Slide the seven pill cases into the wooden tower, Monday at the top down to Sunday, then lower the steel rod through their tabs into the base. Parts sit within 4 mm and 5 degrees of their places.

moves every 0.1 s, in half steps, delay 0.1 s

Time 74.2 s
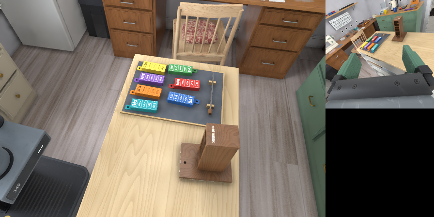C556 R389609290587509548546515413094e327606348

hold
B504500501
B514500503
B529500507
B542500510
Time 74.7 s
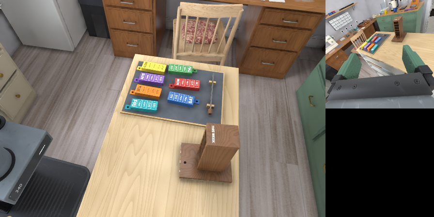C556 R395609289587508548547515413094e333606347

B552501513
B558501515
B561501515
B560501513
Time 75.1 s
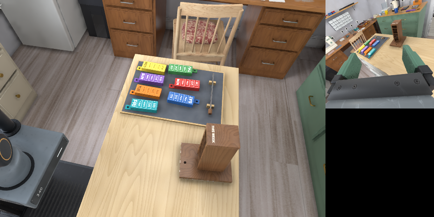C556 R417609287585509552550515415094e350606343

B556501513
B547501510
B536500507
B522500504
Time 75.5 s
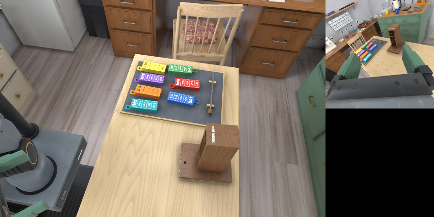C556 R441609286583509555553515417094e372606339

hold
hold
hold
hold
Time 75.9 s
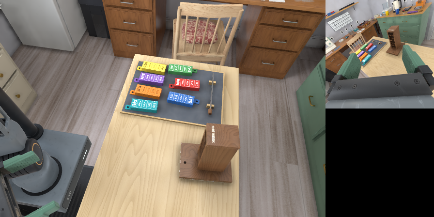C556 R444609285583509555554515417094e378606338

hold
hold
hold
R518518484499500501460
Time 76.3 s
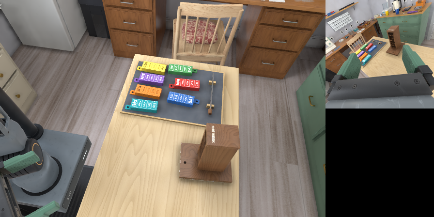C556 R444609285583509555554515417094e378606338

R537538469499502501500
R554558459498504504500
R563570462497504506500
R569578475495506507500
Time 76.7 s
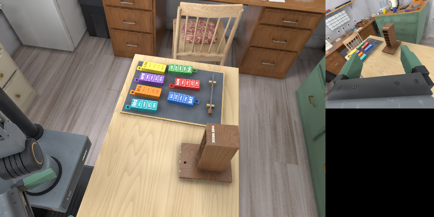C556 R452618279584511554552515416083e379605331

R571582495494508508500
R567578523492510510500
R560574545491510511500
R548566567491510511500
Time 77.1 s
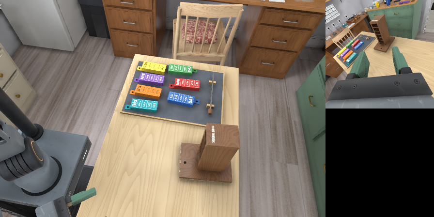C556 R467635280585518549547514413054e382605324

R538556584492510510500
R531546594492510510500
R524540597492508512500
R516534601494508511500
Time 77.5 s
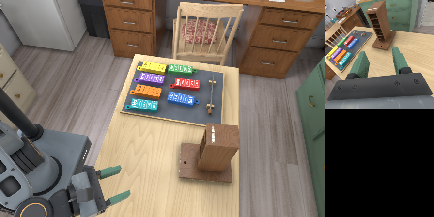C556 R476646297587527542540513409054e376605331

R513528604494506511500
R510524607494506511500
R507522607494506511500
R503520608495504513500
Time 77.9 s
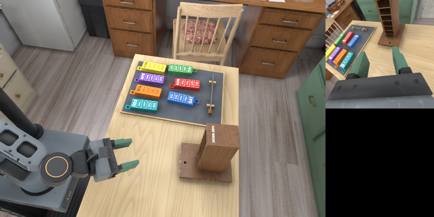C556 R479653319586536536534512407054e364607333

R505520609497504511500
R506520608495508507500
R503520608494510505500
R502522606496510504500
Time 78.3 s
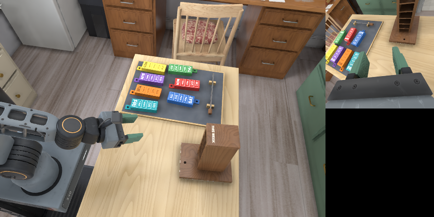C556 R480658342585544530528510405054e358608325

R502522606497512503500
R502524606496514501500
R500524608497512500500
R502526606497512503500
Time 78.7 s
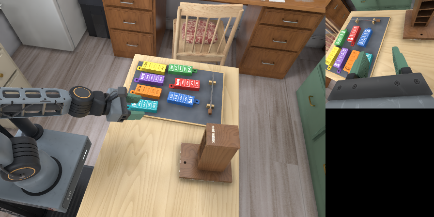C556 R481663364586546520519507402054e368606318

R501526605497514506500
R499530603497514508500
R499532603498514510500
R498534602497516511500
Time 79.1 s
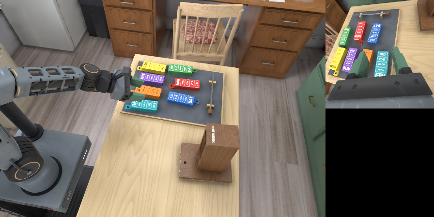C556 R481669386586551510508506400054e384605327

R495536602495516513500
R494538600495516513500
R494540597498516513500
R492542596499518514500
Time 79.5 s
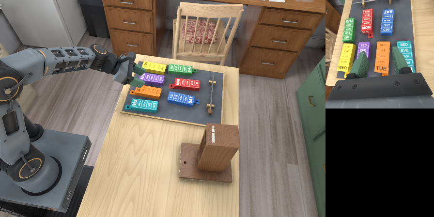C556 R481677408581559497495502400054e396609345

R491542592499518514500
R492536575498516513500
R495526554500512508500
R497514527
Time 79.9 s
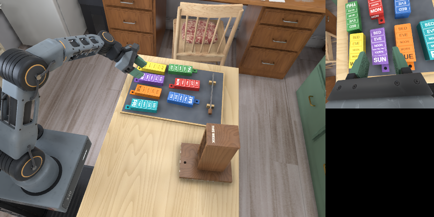C556 R479685426574566487482500402054e404618363

R500504508501500501500
hold
R501498499500500500500
hold
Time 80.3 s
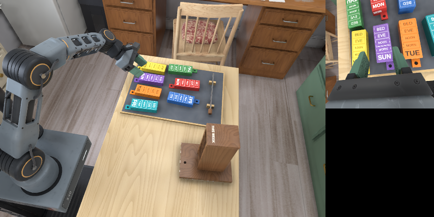C556 R479686428573567486481500402054e405621367

R500502497
R498514491
R496528487
R498540489
R499544496500500500485
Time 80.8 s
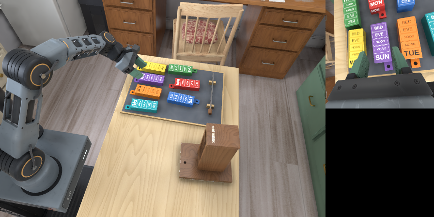C556 R479689426573567486481500402054e405621366

R499532499
R500514500
R500504500
hold
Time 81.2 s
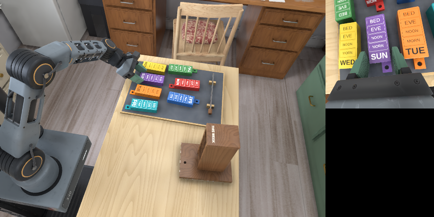C556 R478695426573567486481500402048e406622368

hold
hold
R500502500501500501493
R500502500501500501504
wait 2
R500476497
R503452489
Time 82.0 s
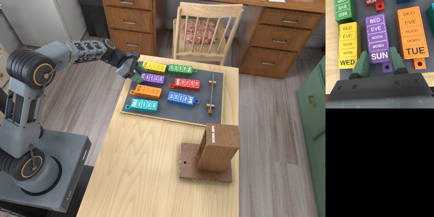C556 R478695426573567486481500402045e406622368

R512452457
R521472422500498500500
R526486404
R526490398499498499500
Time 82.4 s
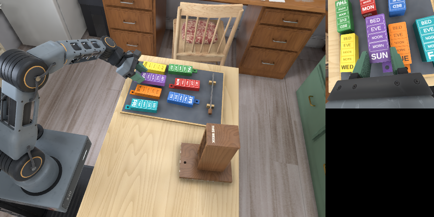C556 R481687417573568487482501402045e404616360

R526494398497498500500
R528496397499498501500
R528496397500498500500
R526498398500498500500
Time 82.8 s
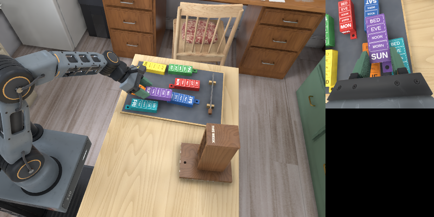C556 R486686395573567488484500401045e401610347

R526500398499496499500
R528502397
R528502397500498500500
R526502398500498500500
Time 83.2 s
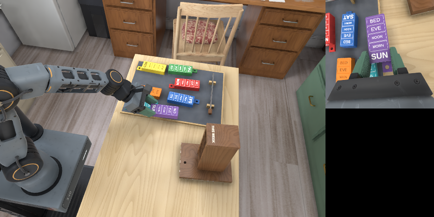C556 R492686373574567490486500401045e398607337

R526506398
R526508398497498500500
R526508398
R525508399500498500500
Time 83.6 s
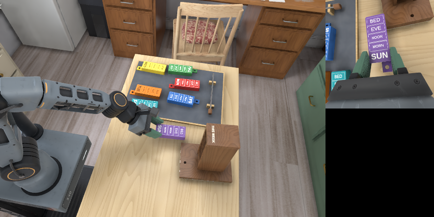C556 R497687351574567491488500401045e396606330

R523510412500498500500
R519510429500498500500
R512506457
R504500480
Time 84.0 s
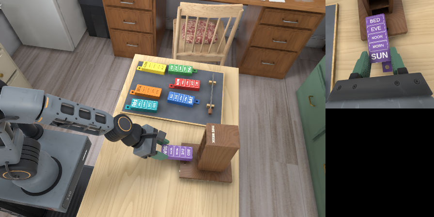C556 R502690333574567492490500401045e398606327

hold
R500500500
hold
hold
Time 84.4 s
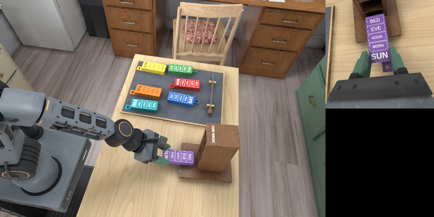C556 R503690330574567492490500401045e398606327

R510506502
R521512502500500497500
R525512501
R523502498
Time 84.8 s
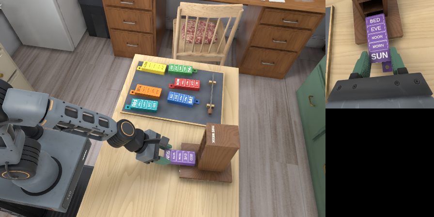C556 R505691330574567492490500401045e401607327

R527498497
R537500496
R551500497
R560500494
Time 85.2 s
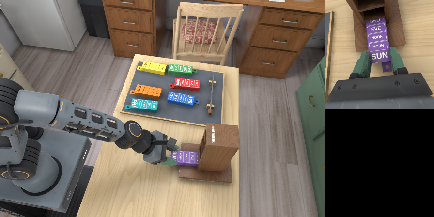C556 R512692330574566492490500401045e409609327

R560500494
R551500494
R540500496
R529500496500500500510
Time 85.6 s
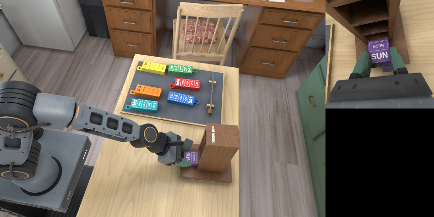C556 R523692329574566492490500401045e416612327

R516500497500500500509
hold
hold
hold
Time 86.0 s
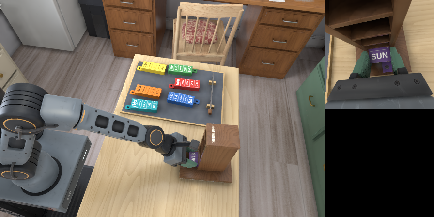C556 R526692328574567492490500401046e418614327

hold
hold
hold
R480476505
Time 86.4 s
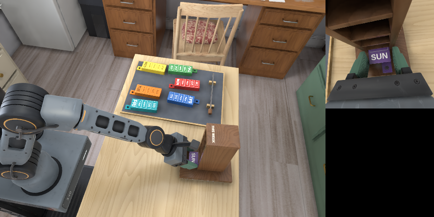C556 R527692328574566492490500401054e419614327

R462456515
R465462551499504499500
R483486588499506499500
R496498612499508499500
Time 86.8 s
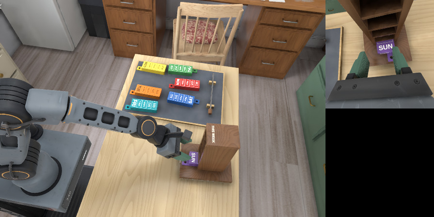C556 R521685335575566491488500401054e412611328

R496500614500508497500
R497502613500508497500
R497502613500508497500
R497502613500508497500
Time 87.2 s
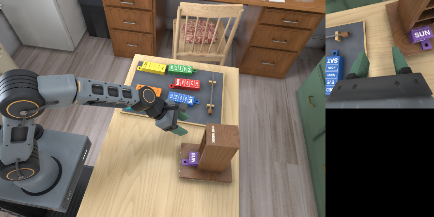C556 R520685360575565486482499402054e414613337

R497502613500506497500
R497504613500506497500
R496504609500506497500
R497502589500506500500
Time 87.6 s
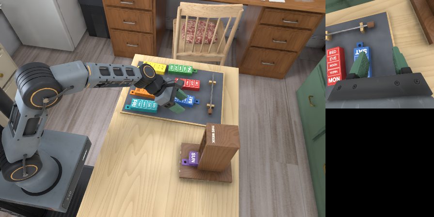C556 R520686384575563482477500403054e419618349

R498500564500504500500
R500500533
R499500511
hold
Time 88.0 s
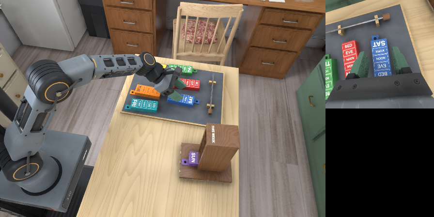C556 R520686395575563479474499403054e421623357

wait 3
R501500499
hold
R501500499
hold
hold
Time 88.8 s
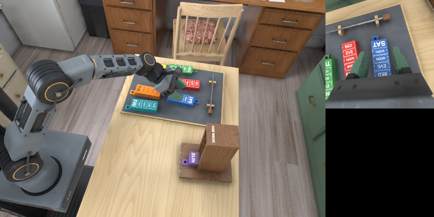C556 R520686395575563480474500403054e421623357

R499512501
R498526504
R498540504
R499542501500500500485
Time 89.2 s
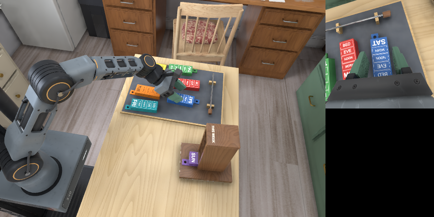C556 R520689396575563480474500403054e422624357

R499532499
R500514500
R500504500
hold
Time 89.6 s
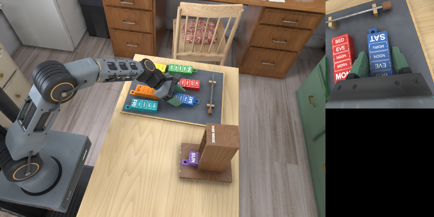C556 R520695396575563480474500403053e424626359

hold
hold
hold
R500500500500500500493
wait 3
R500474497
R497450494500504500500
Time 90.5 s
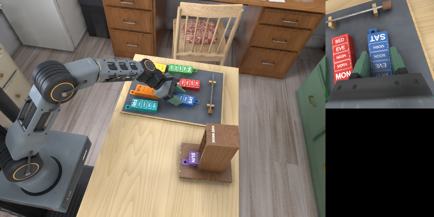C556 R520695396575563480474499403045e424626359

R494458481501516499500
R490484468500530500500
R488500463500536500500
R485500460500536500500
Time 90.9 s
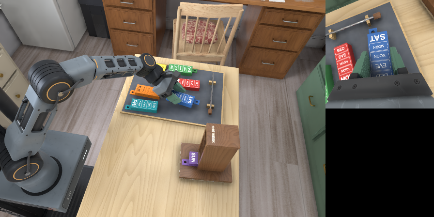C556 R518688391571563469460500408045e422624357

R485502460500536500500
R485502460500538500500
R485502460500538500500
R485498460500536500500
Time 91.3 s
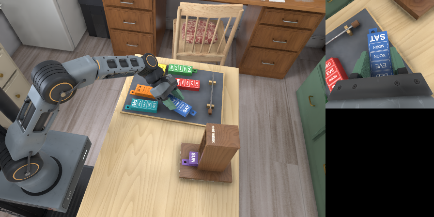C556 R515689383560563451437500422045e423625358

R484498461499536501500
R485500462499536501500
R485500462500536500500
R484500461499536499500
